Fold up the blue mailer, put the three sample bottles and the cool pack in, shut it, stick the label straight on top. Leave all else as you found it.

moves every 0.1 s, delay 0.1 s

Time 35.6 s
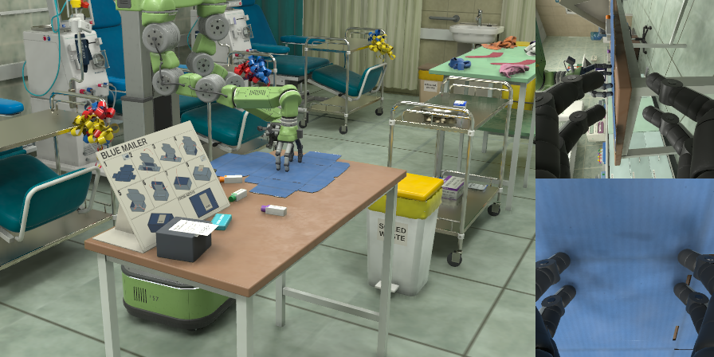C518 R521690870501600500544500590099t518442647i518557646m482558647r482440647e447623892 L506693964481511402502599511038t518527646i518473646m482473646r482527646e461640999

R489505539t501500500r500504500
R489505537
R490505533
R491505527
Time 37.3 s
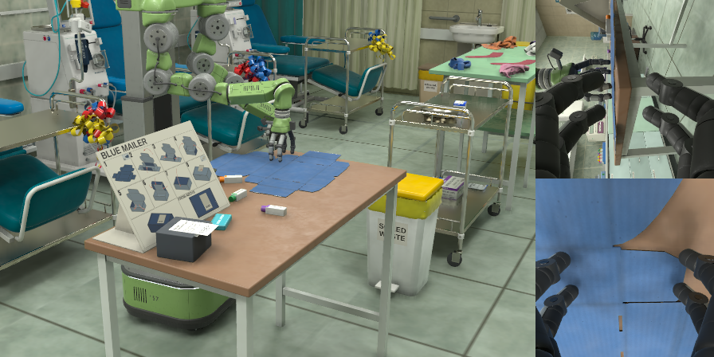C518 R515688893500600500544500590100t519442647i518558646m482558646r482443647e438624902 L506693964481511402502599511038t518527646i518473646m482473646r482527646e461640999

R511495448
R511496448
R511495449
R511494449
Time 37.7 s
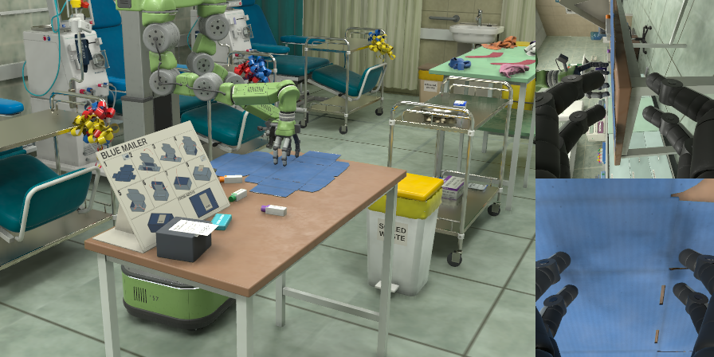C518 R520687874500600501544500590100t519442647i518558646m482558646r482442647e445621894 L507693964481511402502599511038t518527646i518473646m482473646r482527646e461640999

R511494449
R510496453
R506503470
R501512489
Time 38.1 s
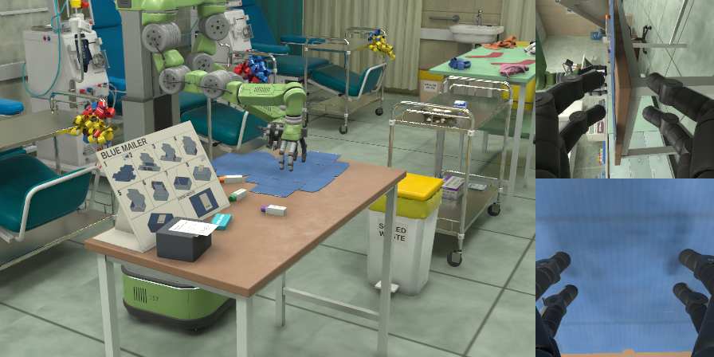C518 R525685853500600501544499590100t519442647i518558646m482558646r482442647e454617883 L506693964481511402502599511038t518527646i518473646m482473646r482527646e461640999

R499516500
R499514501
R499508502
R498506504
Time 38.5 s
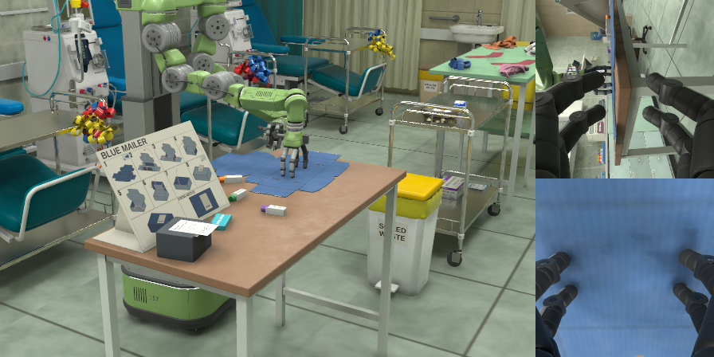C518 R525690850500600500544500590100t519442647i518558646m482558646r482442647e455618882 L506693964481511402502599511038t518527646i518473646m482473646r482527646e461639999

R496506510r500501500
R494506516
R492506524r500503500
R490506529i500503500
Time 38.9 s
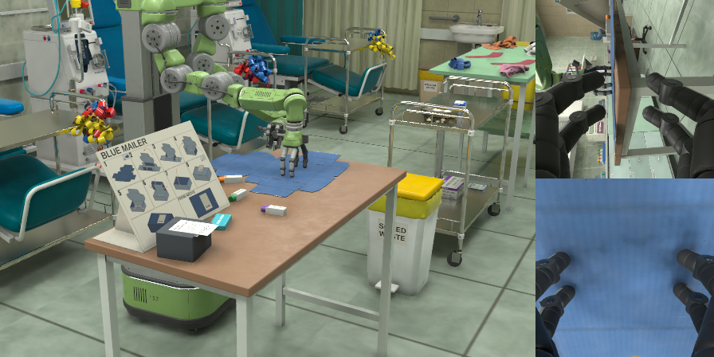C518 R525690852501600500544499590098t519442646i518556646m482558646r482440646e454619883 L506694964481511402502599511038t518527646i518473646m482473646r482527646e461640999

R489506534i500504501r500504501
R489506537
R489506539i500504501r500504501
R488506539
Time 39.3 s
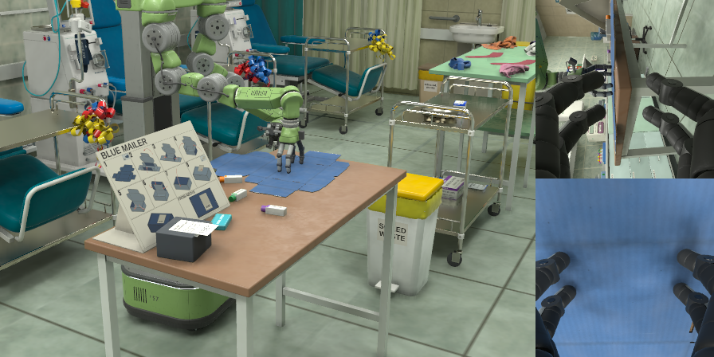C518 R522690865501600500544499590099t519442646i518557647m482558646r482441646e448622890 L506693964481511402502599511038t518527646i518473646m482473646r482527646e461640999

R488506539i500504500
R488506539
R489506536
R490506532r500504501
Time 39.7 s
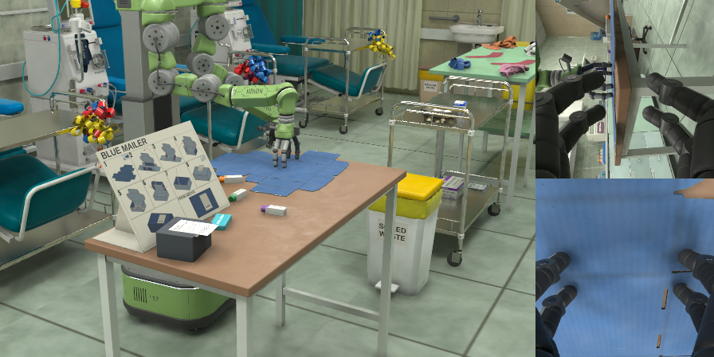C518 R519690881501600500544499590100t519442647i518558647m482558646r482441646e442624897 L506693964481511402502599511038t518527646i518473646m482473646r482527646e461640999

R491506527500500501500
R492506522
R494506515
R495505509r500505501
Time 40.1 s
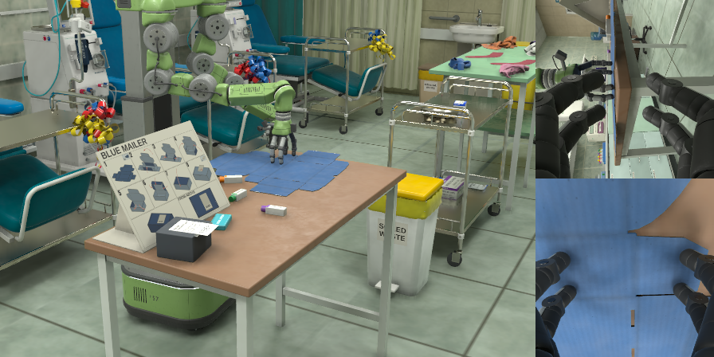C518 R516690891501600500544499590101t519442647i518559647m482558646r482441646e439624901 L506693964481511402502599511038t518527646i518473646m482473646r482527646e461640999

R496503505
R496500503
R497497502i500501500
R498495501i500499500r500505501
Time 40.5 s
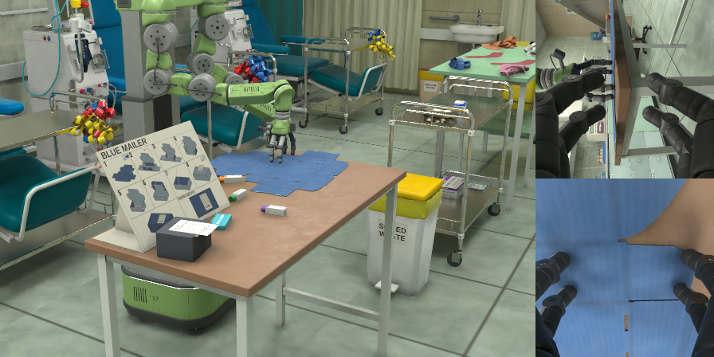C518 R515690893501600500544500590102t519442647i518560647m482558646r482442647e438624902 L506693964481511402502599511038t518527646i518473646m482473646r482527646e461640999

Ri500498500r500500499
R498498500i500498500r500497499
hold
R499499500i500499500
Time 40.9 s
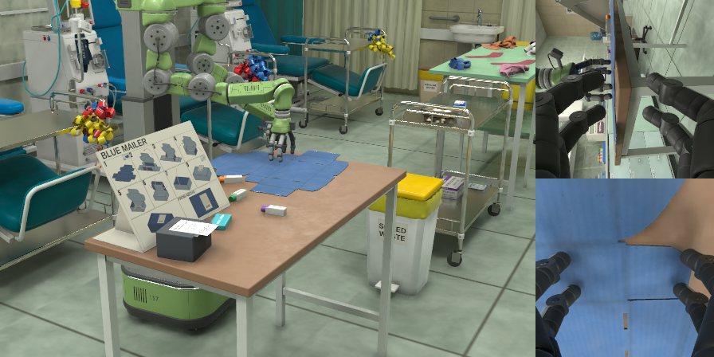C518 R515688894500600500544500590101t519442647i518559647m482558646r482445647e438624902 L506693964481511402502599511038t518527646i518473646m482473646r482527646e461640999

R500497497500501500500t500503500i500498500m500497500r500503500
R501486484498503498500t500508500i500492500m500491500r500510500
R504477468497505496500t500512500i500488500m500487500r500513500
R505481452496508495500i500488500m500487500r500512500
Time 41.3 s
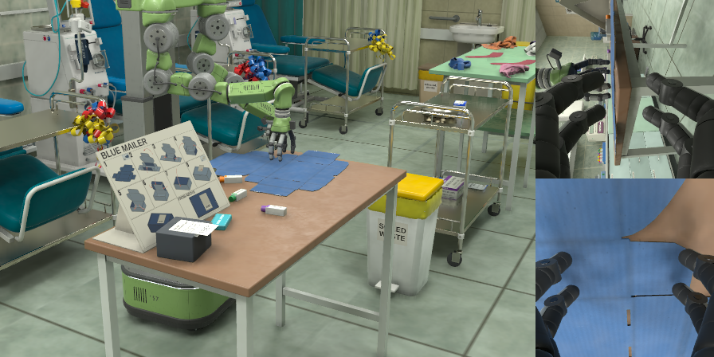C518 R516686891501600499546500589095t519445647i518557647m482555646r482446646e438623902 L506693964481511402502599511038t518527646i518473646m482473646r482527646e461640999

R506491443494509494500t500506500i500488500m500488500r500512500
R508496440493510493500t500503500i500489500m500495500r500505500
R508497440493510493500t500504500i500495500m500495500r500505500
R508496440493510493500t500506500i500495500m500496500r500503500
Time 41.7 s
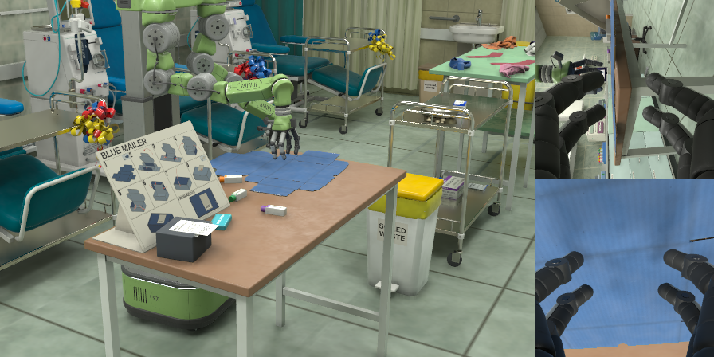C518 R519681868509599491557502582071t519455647i518542647m482541646r482460646e439622895 L506693964481511402502599511038t518527646i518473646m482473646r482527646e461640999

R507497440493510493500t500501500i500493500m500493500r500507500
R507497440493510493500t500512499i500476496m500477496r500523496
R508497440493510493500t500503500i500499500m500499500r500500501
R508496439493510493500i500505500r500495500
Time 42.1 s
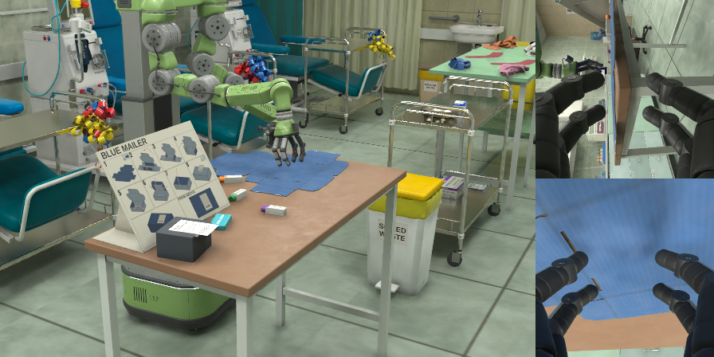C518 R522680843516597480568504573056t519460647i518533646m482533646r482467646e442623887 L506693964481511402502599511038t518527646i518473646m482473646r482527646e461640999

R508497439493510493500m500511502
R508497440493510493500t500499500
R508497441493510493500r500498500
R508497440493510493500
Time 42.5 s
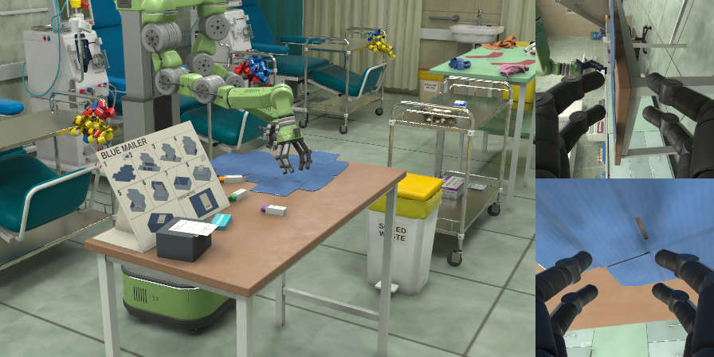C518 R526679816520593469579503562058t519463647i518537646m482536647r482463646e448620877 L506693964481511402502599511038t518527646i518473646m482473646r482527646e461640999

R508500443493510493500
R506515456494508494500
R504529472496505496500
R501527487
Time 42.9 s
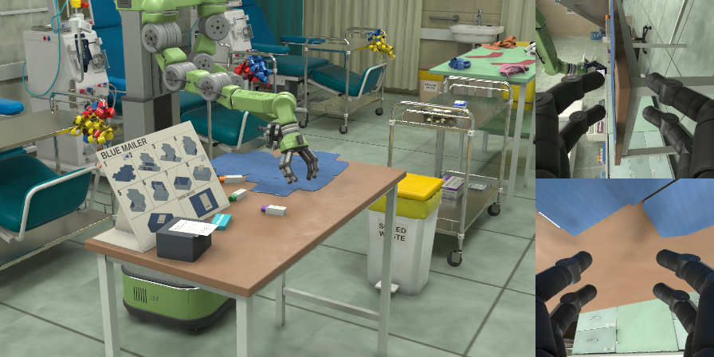C518 R529680793523588459587501550058t519463646i518537646m482537647r482463646e454616866 L506693964481511402502599511038t518527646i518473646m482473646r482527646e461640999

R500515497
R499507502499500499500
hold
hold
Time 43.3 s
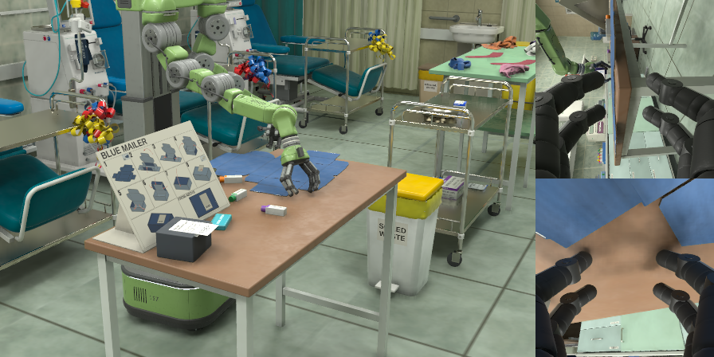C518 R530688789524587457588500548058t519463646i518537646m482537647r482463646e455616863 L506693964481511402502599511038t518527646i518473646m482473646r482527646e461640999

Ri500501501
hold
R497502507
R495501513
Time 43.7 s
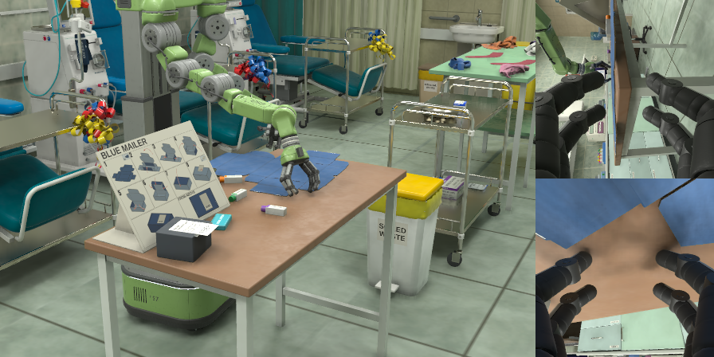C518 R530688789524587456588500548058t519463646i518537646m482537647r482463646e455617863 L506693964481511402502599511038t518527646i518473646m482473646r482527646e461640999

R494501520
R492501525
R491501528
R492501529i500501500
